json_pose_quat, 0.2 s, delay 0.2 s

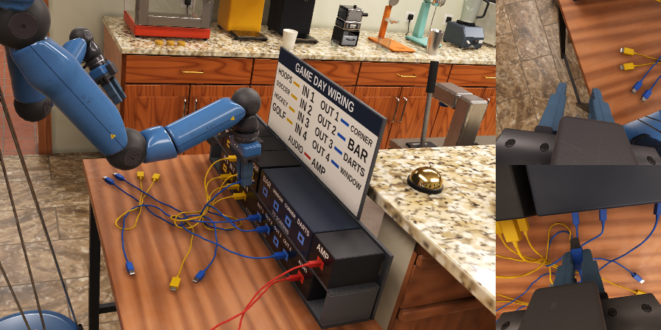R 624 -131 979, 13 0 -99, 8 -100 1, 14. L 383 439 992, 52 -29 -81, -46 -89 2, 34. Base. Camera 79 -1300 1662, 38 81 -44, 92 -36 14
{"right": {"position": [0.624, -0.131, 0.979], "rotation": [0.002, 0.997, 0.039, 0.064], "gripper": 0.014}, "left": {"position": [0.383, 0.439, 0.992], "rotation": [0.084, 0.925, -0.219, 0.300], "gripper": 0.034}, "base": [0.000, 0.000, 0.000]}

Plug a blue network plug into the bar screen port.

{"right": {"position": [0.648, -0.140, 0.952], "rotation": [0.004, 0.998, 0.004, 0.064], "gripper": 0.000}}
